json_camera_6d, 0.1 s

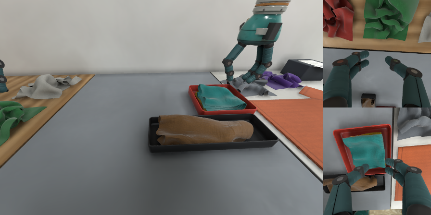R 235 -94 349, -1 79 61, 100 -1 2, 36, tips 0 -27 145, 12 26 147, -12 26 147. L -367 -32 240, 0 79 61, -6 -61 79, 36, tips 0 27 145, 12 -26 147, -12 -26 146. Base. Head 0 38. Camera 248, 0 -79 -62
{"right": {"position": [0.235, -0.094, 0.349], "rotation": [-0.020, -0.612, 0.791, 1.000, -0.007, 0.020], "gripper": 0.036, "thumb": [0.000, -0.027, 0.145], "index": [0.012, 0.026, 0.147], "middle": [-0.012, 0.026, 0.147]}, "left": {"position": [-0.367, -0.032, 0.240], "rotation": [-0.998, 0.037, -0.049, -0.062, -0.610, 0.790], "gripper": 0.036, "thumb": [0.000, 0.027, 0.145], "index": [0.012, -0.026, 0.147], "middle": [-0.012, -0.026, 0.146]}, "base": [0.000, 0.000, 0.000], "head": [0.001, 0.663]}

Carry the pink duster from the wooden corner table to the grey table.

{"right": {"position": [0.234, -0.095, 0.348], "rotation": [-0.014, -0.612, 0.791, 1.000, -0.009, 0.010], "gripper": 0.037, "thumb": [0.000, -0.028, 0.146], "index": [0.012, 0.026, 0.147], "middle": [-0.012, 0.026, 0.147]}, "left": {"position": [-0.367, -0.032, 0.240], "rotation": [-0.998, 0.037, -0.049, -0.062, -0.610, 0.790], "gripper": 0.037, "thumb": [0.000, 0.028, 0.146], "index": [0.012, -0.026, 0.147], "middle": [-0.012, -0.027, 0.146]}, "base": [0.000, 0.000, 0.000], "head": [0.001, 0.663]}
